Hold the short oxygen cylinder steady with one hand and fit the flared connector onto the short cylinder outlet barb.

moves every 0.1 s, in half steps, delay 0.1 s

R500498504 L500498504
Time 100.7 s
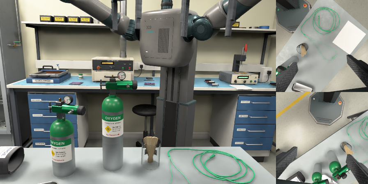C513 R490483486500600500576500435128e415434520 L556492411500600500576500435128e639420427

B503496500
B510487500
B519475500
B527465500
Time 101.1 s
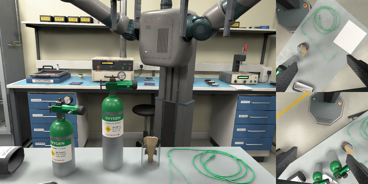C513 R488483486499600500576501435128e412434520 L553493411499600500576501435128e636420428

B533457499
B536453499
B535454500
B530461500
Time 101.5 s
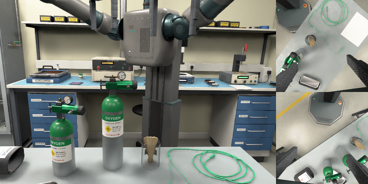C513 R461483487501600500576500435128e390435522 L527492412501600500576500435128e614419428

B523470500
B514481500
hold
R508498501
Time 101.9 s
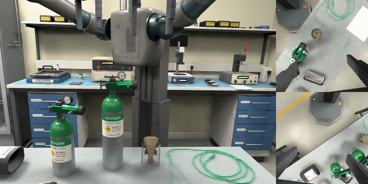C513 R448483489501600500576500435128e374434522 L513492414500600500576500435128e598420430

hold
hold
hold
hold
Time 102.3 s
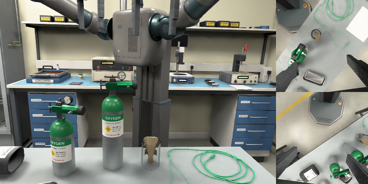C513 R450483488500600500576500435128e374434522 L515493413500600500576500435128e598420430

hold
hold
hold
hold
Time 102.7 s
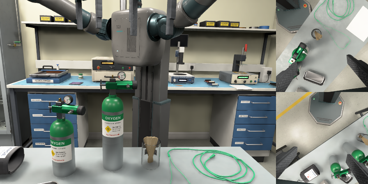C513 R449483488500600500576500435128e374435522 L514492413500600500576500435128e598420430

hold
hold
hold
R491510493503506496500 L519518504
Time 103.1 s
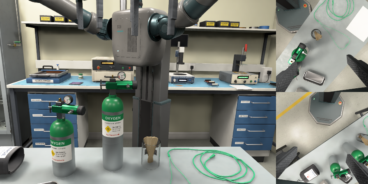C513 R449483488500600500576500435128e374434522 L514493413500600500576500435128e598420430

R485522480509512491500 L542540501500502500500
R475538461514522486500 L570570499
R467548448518526482500 L589588499500504500500
R462554440518530480500 L595600502
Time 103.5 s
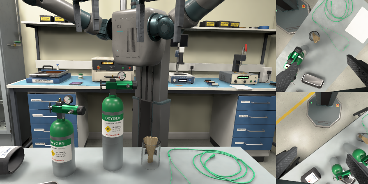C513 R447487484505600505571500430128e372439521 L521500413500600500576500435128e603426429

R460554440517530478500 L593602505500504500500e588684495
R466548450514528480500 L580592510e572696495
R471540459512522484500 L566576512500504498500e545706490
R478534466508518487500 L554564511e515712488
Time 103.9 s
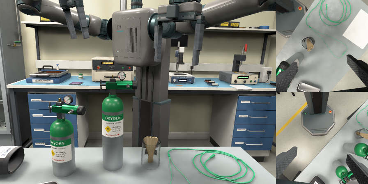C513 R441495474519597514559500419128e368451521 L536515413499600501575501433128e618454429

R480530470506516487500 L548558510e495710493
R482528470506516487500 L548558510500502498500e498680512
R482528470506516487500 L548556512e508628529
R482526472507516489500 L548554512e524580543
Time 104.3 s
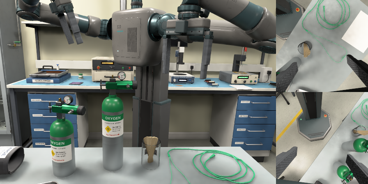C513 R438501469527595516551500414128e366458521 L543525414498600500573501432128e620490428

R483526474507516489492 L548552514500502496487e532554548
R480530468506518485500 L552562516e538552560
R476540457508522481500 L561578521e544564579
R473548447507526477489 L570594526500502498482e553572602
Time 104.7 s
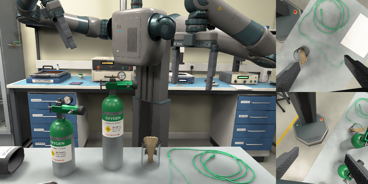C513 R435505463536592517543500410120e365463520 L551535416499600501572501431115e624503435

R470554439509528475500 L578606531498504498500e559562622
R470558435507530473490 L581612536498504498482e567536635
R470560433507532473500 L582616544e566518639
R468562433506532471489 L581616548500504498483e554522640
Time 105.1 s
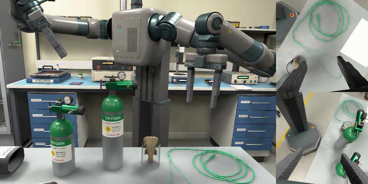C513 R431514453551585516529500404099e364473520 L562552420499600500571501430079e632514454

R469564431505534471500 L577618551e540534640
R471566431502534469489 L571618554498504498482
R473566429500534470500 L566620558498504498500
R475568431500532470493 L562620565498504498488
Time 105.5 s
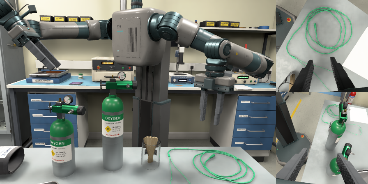C513 R426524442567574508511500401077e365485520 L574572428500600501570500428044e640519477

R478568432498532470500 L559620569e499540641
R484572433498534470500 L557618574500504500500e482554645
R492576438496534470500 L552618576500504500500e468564649
R501574445495532472500 L546610575e455568641
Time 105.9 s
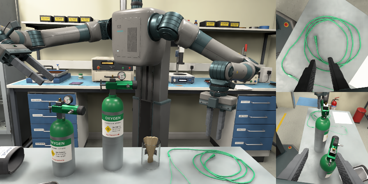C513 R423536430579562495493500400070e367497519 L584591439500600500568500427032e640525500

R509566459495526476500 L536594566498504498500e458550616
R511548474496520482500 L524570551e470530582
R508528487 L514540533e483512544
hold
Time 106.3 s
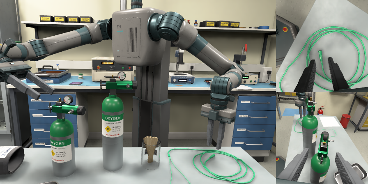C513 R424546423584551483480500402070e370509520 L589606449500600500567500426032e634534520

L503504506500500500500
hold
hold
hold
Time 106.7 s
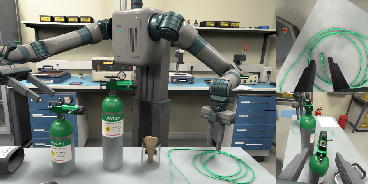C513 R424547423584550481478500402070e371511521 L590608450500600500567500425032e633534523

hold
hold
R501496506 L500496504
R501496508
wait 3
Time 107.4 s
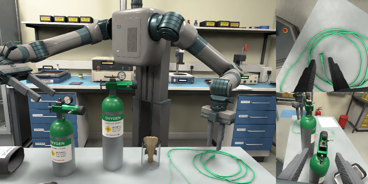C513 R424547423584550481478500402070e370511521 L590607450500600500567500425032e633534523

hold
R527512493 L496514500
R557528485 L494530499
R582544480 L494546499
R590550479500502500488 L496550499
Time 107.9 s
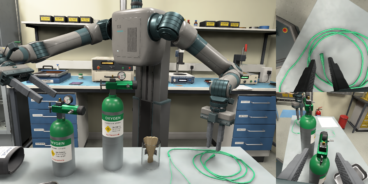C513 R427548422584550481478500402070e371512520 L589609450500600500567500426032e632535523

R580546482 L498546500500498500500
R563534486498502500488 L498534502500498500490
R539522493 L500522504
R522512497
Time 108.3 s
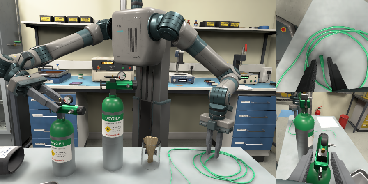C513 R441556419584550481477500403046e377517517 L589617449500600500567500426022e630538523

hold
hold
hold
R500498504500500500460 L500498502498500500478
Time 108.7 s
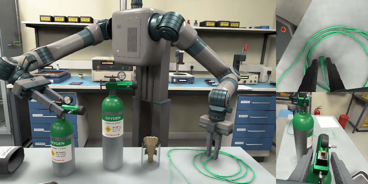C513 R443558418584550480477500403046e378519516 L589618449500600500567500426022e630539523

R500498504500500500460
R500498504500500500468
hold
hold
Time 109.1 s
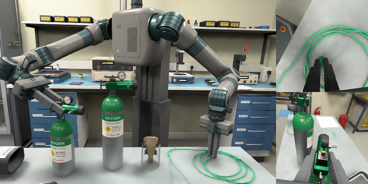C513 R443558418584550480477500403033e378519516 L589618449500600500567500426009e630539523

hold
L495474493
L489448479500498500500
L475416461500494500500e509502440
L461398448500490500500e506510417
L446390438500488500500
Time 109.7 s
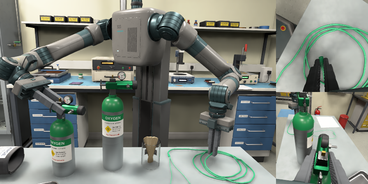C513 R443558418584550480477500403033e378519516 L588612446500600500568500427009e631538520

L435392433502486500500e507500364
L423400431502486500500e520466332
L415406428502486500500e526430305
L407416429500486500500e517414298
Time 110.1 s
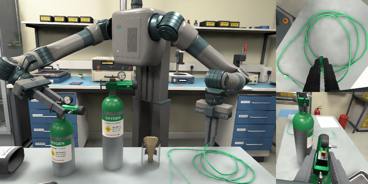C513 R443558418584550480477500403033e378519516 L578595435500600500573499432009e632538500

L401422430500486502500e501404296
Re500494496 L393430431500486502500e478414305
L389434431500488502500
L389442433500488502500
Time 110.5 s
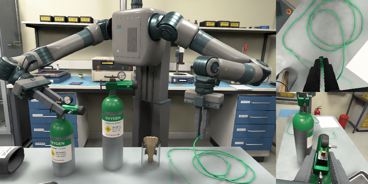C513 R444558418584550480477500403033e378519516 L563583423501600500578499438009e634524468

L391448437500488502500e439406336
L407458447500488502500e446388358
L429466460e458390390
L446474470500492504500e463426426
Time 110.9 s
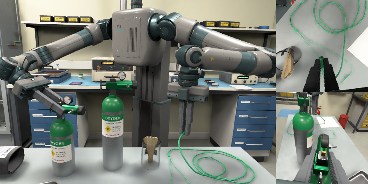C513 R443558418584550480477500403033e377518516 L546575413502600500582499443009e625510440

L453480476499494504500e462484454
L455482477500494502500e458530467
L446482474500494502500e444566471
L434478468500492500500e425592467
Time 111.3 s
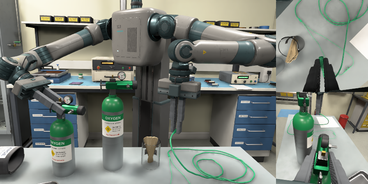C513 R444558418584550480477500403033e377518516 L537571408500600500584500446009e619503431

L419476464498492500500
L402472458498490500500
L387468453498490500500
L375468451498488500500e357544433
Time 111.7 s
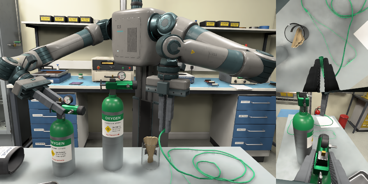C513 R444558418584550480477500403033e377518516 L526568402500600500587500450009e606517425

L367468450498488500500e360504427
L363470452498486500500e368472426
L362470457498486502500e373458431
L360474461498486502500e375450437
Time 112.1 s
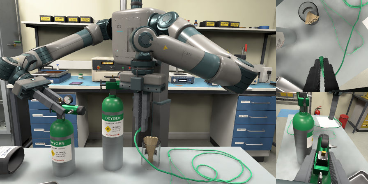C513 R443558418584550480477500403033e377518517 L506564393501600501590499456009e583521413

L361476465498486502500e376442443
L358478473498486502500e375434449
L357480481498486502500e372438459
L356482496498486502500e366454472
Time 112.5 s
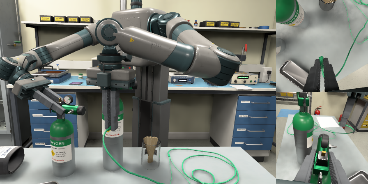C513 R443558418584550480477500403033e377518517 L483560387501600501593499463009e563513403

L356486510498486502500e365462482
L363488535498486502500e370472492
L375490562498486502500
L400492575498488502500
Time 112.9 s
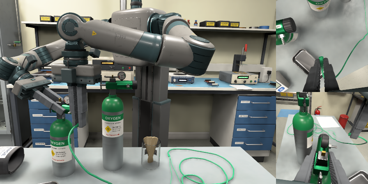C513 R443558418584550480477500403033e377518517 L460558387501600500596499471009e543505399

L433496575498490502500e433502508
L462496555e460498505
L484496534e480492500
hold
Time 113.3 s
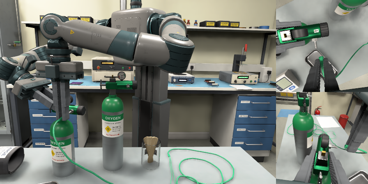C513 R443558418584550480477500403033e377518517 L447557397500600499597500477009e531505400

hold
hold
hold
L503500512500498500500
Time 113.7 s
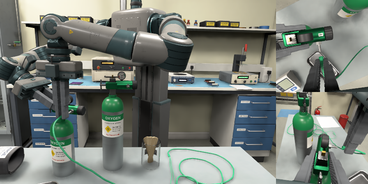C513 R443558418584550480477500403033e377518517 L446557399500600500597500477009e530504400

L505500522
L508500529
L508500529
R500498500 L508498529
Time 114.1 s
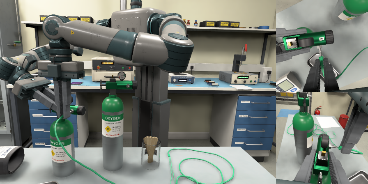C513 R443558418584550480477500403033e377518517 L447558402500600499598500478009e531505400

R500498498500502500500 L506498530
R497498494500506500500 L506498530e498498500
R497498490500508500500 L506500530502500500500e498492498
R497498488500510500500 L506500530e498486496
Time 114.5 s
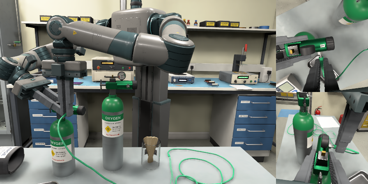C513 R444558418584550480477500403033e377518516 L448557405500600499598500478009e531505400

R496498484 L506500530e498484496
R494498485500512500500 L506500530
R494498483 L505500528
hold
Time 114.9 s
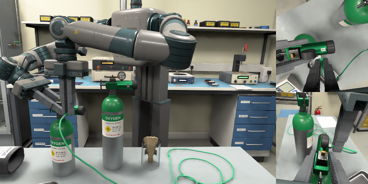C513 R444558418584550481477500403033e378518516 L448557407499600497598500479009e532503399

R494498485
R497498490498510500500 L502500516
R498498496498506500500 L499500508
R498498502498502500500 L498500502
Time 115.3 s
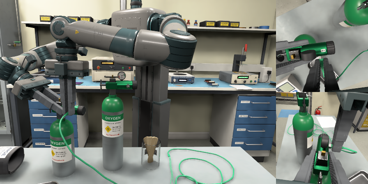C513 R444558418584550481477501403033e378518516 L448557407499600497598500479009e533502399

R501498506498498500500 L498500496
R501498508
hold
hold
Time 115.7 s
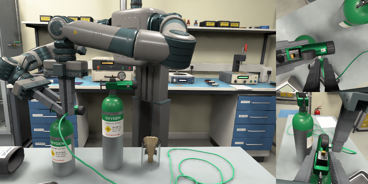C513 R443558418584550480477500403033e377518516 L448557407500600501598500478009e532502399

hold
R501498506 L500500500
R500498504498498500500 L500500504498498500514
L500500504498498500508
R500498502500500500515 L500496504
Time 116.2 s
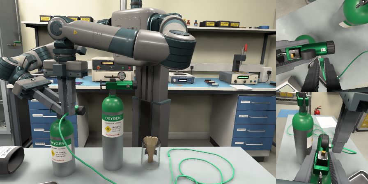C513 R444558418584550480477500403033e377518516 L448557407500600500598500478023e532502399

R500498504500500500505 L500482500
R499496504500500500516 L497464492
L494438483e487456492
R495494505498500500516 L493416473500500500509e486428488
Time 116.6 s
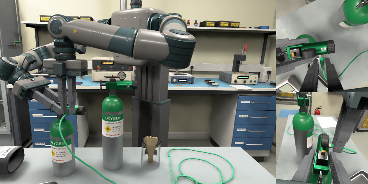C513 R443558418584550481477500403046e377518516 L448556407500600500598500479017e532501399

R475482509 L489406459e484418488
R448464517 L488406449500500500508e479428493
R418442524 L485422443e477442497
R402424526 L485438441e482442498
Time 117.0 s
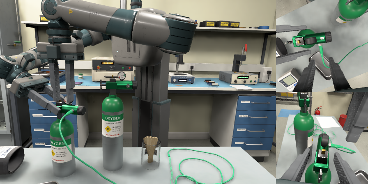C513 R440556419584550480477500403062e376517518 L447543400500600500598500479034e530490397

R404408526 L487456447e484452500
R420406524 L491470459e484462500
R450428518 L495484476e488484501
R475458511
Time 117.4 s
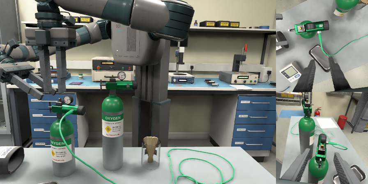C513 R425543422584550480477499403062e369508522 L444534391500600501598500479034e528482397

hold
hold
hold
hold
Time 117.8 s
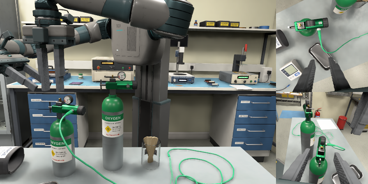C513 R422538423584550480477500403062e368505522 L444534390500600500598500479034e528481397

hold
hold
hold
hold
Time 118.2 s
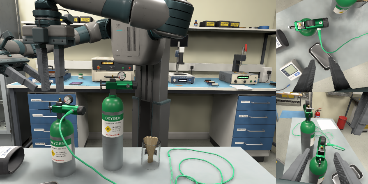C513 R422538423584550480477500403062e368505522 L444534390500600500598500479034e528481397

hold
hold
hold
hold
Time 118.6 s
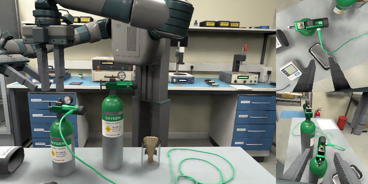C513 R422538423584550480477500403062e368505522 L444534390500600500598500479034e528481397

done
